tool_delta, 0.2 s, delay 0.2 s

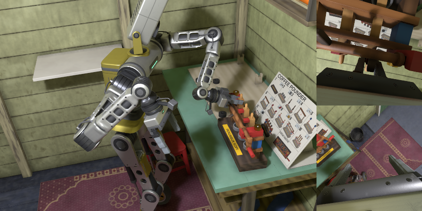R -9 740 879, 40 91 -14, -32 0 -95, 110. L 329 940 1373, 93 34 13, -13 0 99, 23. Base. Camera 1162, -4 57 82, 100 7 0

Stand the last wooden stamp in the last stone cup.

R500500500500500500500 L510500502500500500477 B500500500
